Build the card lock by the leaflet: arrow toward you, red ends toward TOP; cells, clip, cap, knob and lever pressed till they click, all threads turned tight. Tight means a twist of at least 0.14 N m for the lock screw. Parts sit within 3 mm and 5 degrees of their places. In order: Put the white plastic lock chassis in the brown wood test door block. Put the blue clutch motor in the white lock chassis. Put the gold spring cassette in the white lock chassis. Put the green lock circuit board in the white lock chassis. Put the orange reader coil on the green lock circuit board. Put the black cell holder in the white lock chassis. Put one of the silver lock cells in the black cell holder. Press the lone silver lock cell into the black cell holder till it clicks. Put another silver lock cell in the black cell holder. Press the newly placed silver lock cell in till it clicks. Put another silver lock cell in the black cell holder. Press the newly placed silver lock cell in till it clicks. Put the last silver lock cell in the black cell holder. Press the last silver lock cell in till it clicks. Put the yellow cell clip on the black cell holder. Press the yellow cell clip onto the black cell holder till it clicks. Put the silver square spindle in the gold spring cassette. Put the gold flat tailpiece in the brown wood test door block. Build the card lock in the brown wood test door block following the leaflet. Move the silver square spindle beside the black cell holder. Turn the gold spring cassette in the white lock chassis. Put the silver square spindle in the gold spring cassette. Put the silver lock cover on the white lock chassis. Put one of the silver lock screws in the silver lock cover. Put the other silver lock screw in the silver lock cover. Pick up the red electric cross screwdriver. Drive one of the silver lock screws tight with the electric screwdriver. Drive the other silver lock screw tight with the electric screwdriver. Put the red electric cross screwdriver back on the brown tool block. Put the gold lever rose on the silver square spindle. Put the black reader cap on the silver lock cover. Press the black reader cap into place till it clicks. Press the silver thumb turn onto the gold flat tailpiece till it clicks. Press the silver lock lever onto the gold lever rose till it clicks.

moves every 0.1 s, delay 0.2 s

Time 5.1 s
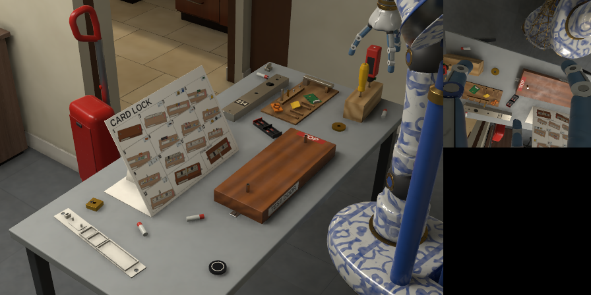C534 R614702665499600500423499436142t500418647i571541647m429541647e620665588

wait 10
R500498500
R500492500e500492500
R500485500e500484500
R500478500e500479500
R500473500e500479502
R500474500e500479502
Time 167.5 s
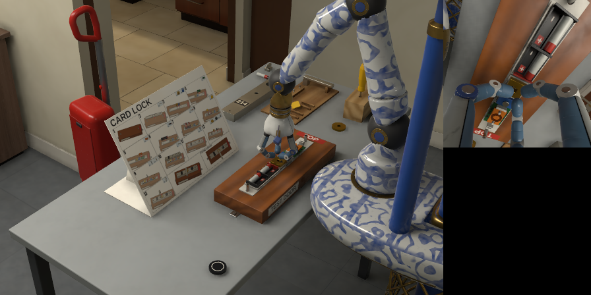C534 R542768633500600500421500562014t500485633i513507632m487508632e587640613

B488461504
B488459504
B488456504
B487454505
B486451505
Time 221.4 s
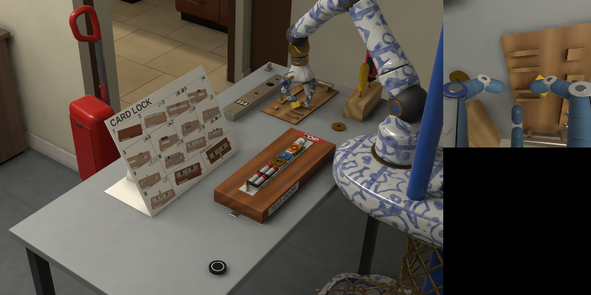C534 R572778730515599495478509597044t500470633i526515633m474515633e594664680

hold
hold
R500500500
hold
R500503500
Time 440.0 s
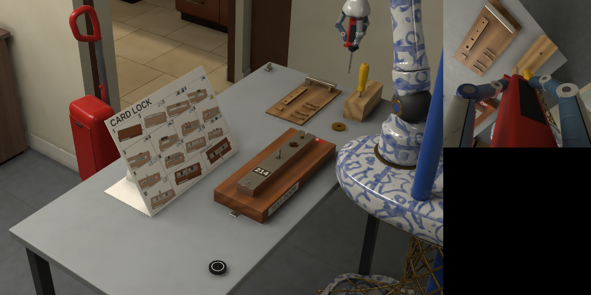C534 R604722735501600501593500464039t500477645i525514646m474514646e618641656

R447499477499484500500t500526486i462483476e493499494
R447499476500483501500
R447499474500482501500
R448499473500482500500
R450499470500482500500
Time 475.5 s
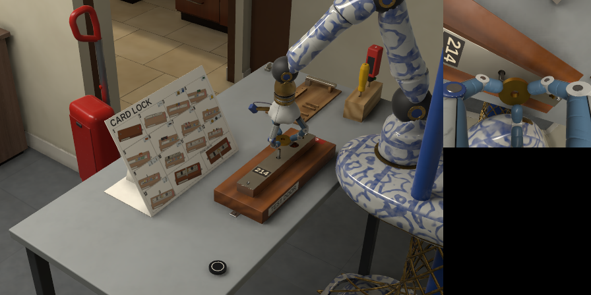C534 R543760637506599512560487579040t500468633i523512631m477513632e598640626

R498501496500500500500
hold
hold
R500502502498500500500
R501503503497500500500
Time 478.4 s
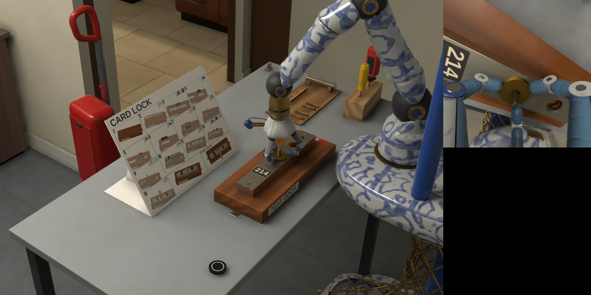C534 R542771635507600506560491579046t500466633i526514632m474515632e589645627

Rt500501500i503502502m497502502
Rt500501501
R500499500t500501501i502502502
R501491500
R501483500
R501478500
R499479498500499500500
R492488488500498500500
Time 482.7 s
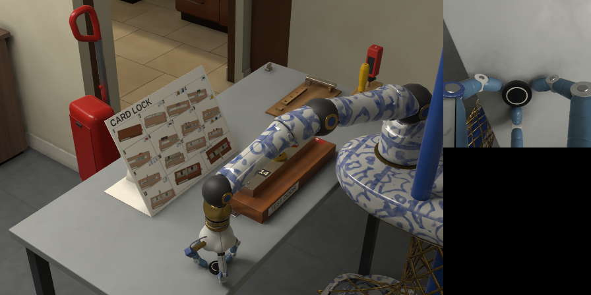C534 R495790537500600500476500597052t500466635i529517635m470517635e559704583

R500500501t500506498i496498498m505498498
hold
Ri496498498
Rt500501499i497498499m504498499
Rt500496501i495497500m501499500
Rt500497501i498499499m502499499
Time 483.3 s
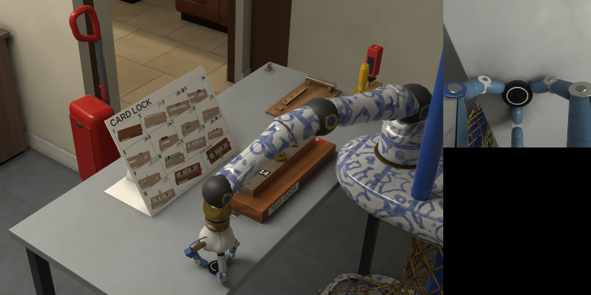C534 R495790537500600500476500597043t500471633i526515633m475515633e559704583

Rt500501500i496498498m504497498
Rt500504498i494497496m507496496
R500499500t500505498i494496496m507496496
R500498500t500505498i493496497m508496497
R500495500t500505497m507496497
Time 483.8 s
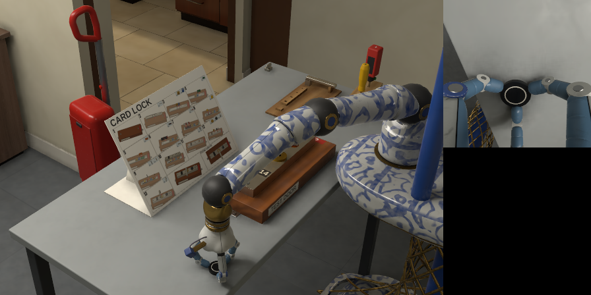C534 R495790537500600500476500597040t500469633i523513632m477513632e559704583

R500490500
R501486500
R501485500
R500488501
hold
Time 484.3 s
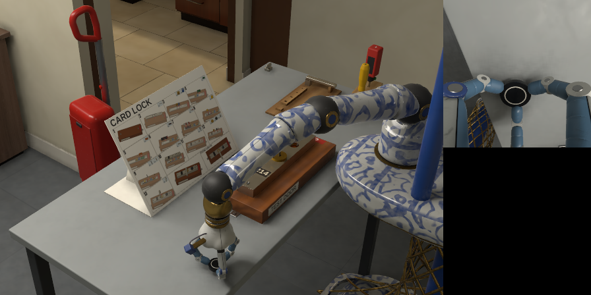C534 R495786537500600500476500597040t500470633i523513632m477513632e559701583

hold
R501500500
hold
hold
R500487500
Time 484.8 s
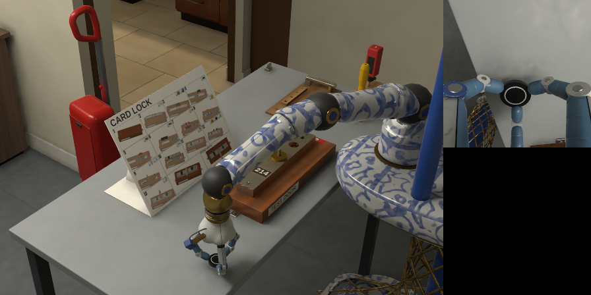C534 R495783537500600500476500597040t500470633i523513632m477513632e559700583

R500473500
R502458503
R505452509e505468511
R511455522500501500500e508453523
R518464535500502500500
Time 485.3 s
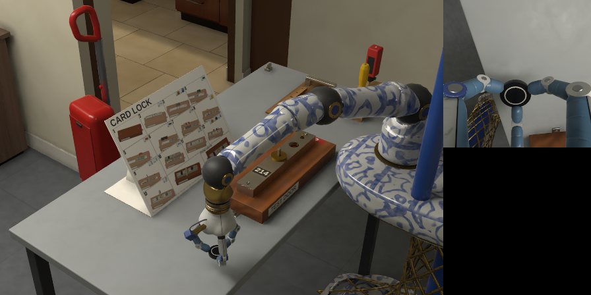C534 R495771538499600500476500597040t500470633i523513632m477513632e561690586

R523476545500503500500
R526486550500504499500
R526494552500504499500
R526498552500505499500
R527500553501505499500
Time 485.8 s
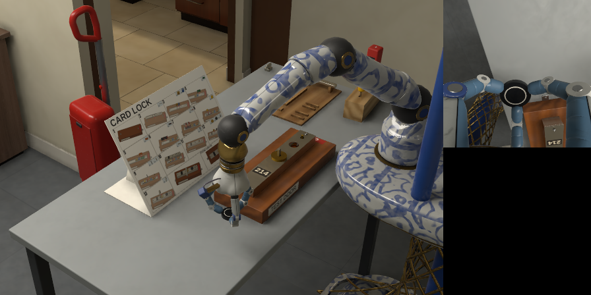C534 R506757558499600499481501598039t500470633i523513632m477513632e571663603

R526500553501505500500
R526500552500506500500
R526500552500506499500
R526501552500506499500
R526501552500506499500
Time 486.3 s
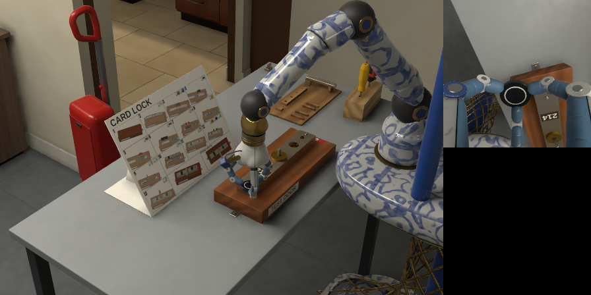C534 R519757585497600499490501600039t500470633i523513632m477513632e584649616

R527500553501506500500
R526500552501506500500
R525500552500505500500
R525500551500505499500
R526500552501505499500
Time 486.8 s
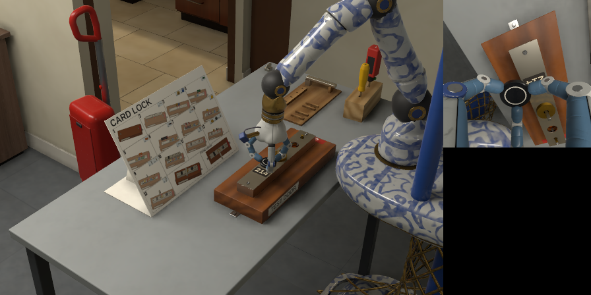C534 R533757612497600499501501600039t500470633i523513632m477513632e598641625

R527501552501505499500t500504499
R526502552500505500500
R525505551500504500500
R523512547501503500500
R520520540501503499500
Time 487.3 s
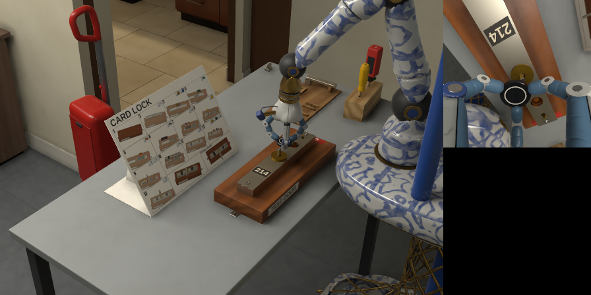C534 R547758638496600498510502600040t500469633i523513632m477513632e608638631

R513525526
R506524512
R502515503
hold
R500500500
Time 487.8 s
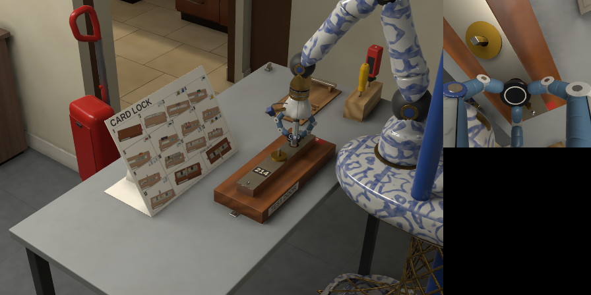C534 R554768653497600499513502599040t500469633i523513632m477513632e602640637

hold
hold
hold
R500503500499500500500
R500506499498500500500
R500507500
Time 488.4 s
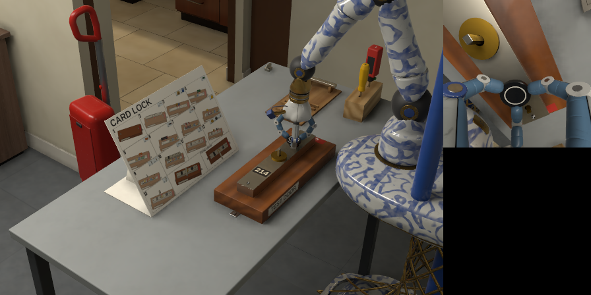C534 R554769653497600499513501599040t500469633i523513632m477513632e602640637

R500505500
R500504500
R500505500
R500506500
R500506500
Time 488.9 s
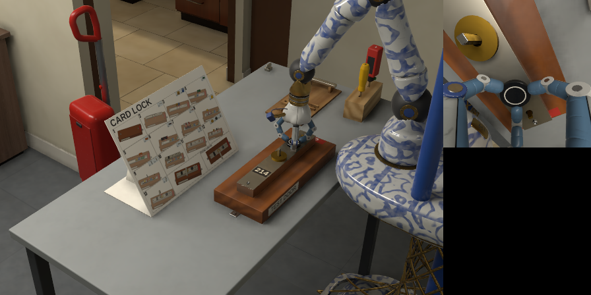C534 R554772653497600498513503599039t500469633i522513632m477513632e599641638

R500506500
R500505500
R500501500
R500496500
R500496500
hold
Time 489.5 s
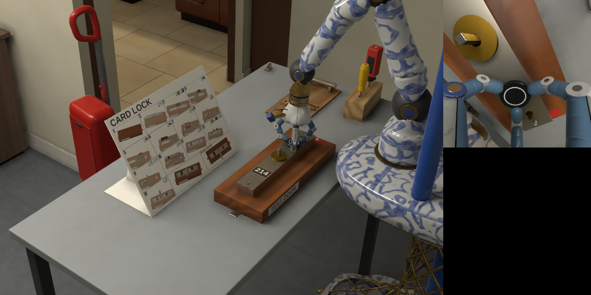C534 R554771653497600498513503599040t500469633i522513632m477513631e600641638

hold
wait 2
R500502500
R500504500
R500506500
R500507500
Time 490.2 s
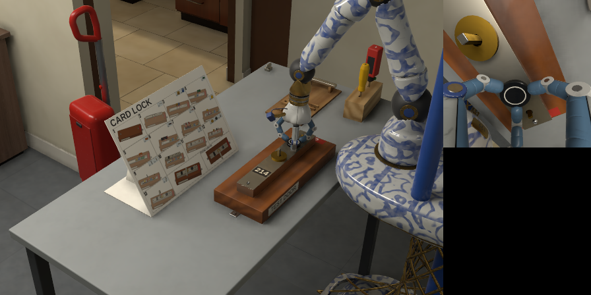C534 R554772653497600498513503599039t500469633i522513632m477513631e600641638

R500508500
R500509500
R500509500
hold
R500505500
R500501500
R500498500
